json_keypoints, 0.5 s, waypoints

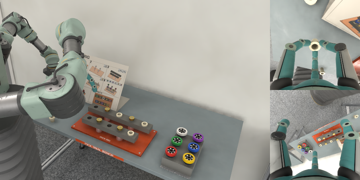R 382 15 445, 0 0 -100, 0 100 0, 142, tips 0 -82 147, 71 41 147, -71 41 147. L 163 652 66, 0 0 -100, 92 40 0, 28, tips 0 22 146, 20 -11 146, -19 -10 146. Base. Camera 512 -812 971, 10 85 -52, 100 -7 6
{"right": {"points": [382.9, 15.4, 565.4, 382.2, -65.9, 445.6, 382.6, 96.2, 445.3], "thumb": [0.0, -81.8, 146.7], "index": [70.7, 40.8, 146.7], "middle": [-70.7, 40.8, 146.7]}, "left": {"points": [162.6, 651.8, 185.6, 185.1, 661.5, 65.7, 141.0, 642.6, 65.5], "thumb": [0.0, 22.1, 146.3], "index": [19.6, -10.9, 146.0], "middle": [-18.7, -10.4, 146.2]}, "base": [0.0, 0.0, 0.000]}

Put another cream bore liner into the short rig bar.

{"right": {"points": [383.5, 14.6, 565.4, 382.8, -66.6, 445.5, 383.3, 95.5, 445.3]}, "left": {"points": [301.6, 508.5, 253.0, 317.2, 515.7, 133.0, 286.9, 502.2, 132.9], "thumb": [0.0, 11.7, 142.3], "index": [6.3, -3.4, 140.0], "middle": [-4.9, -2.4, 139.4]}, "base": [-0.1, -0.1, 0.000]}
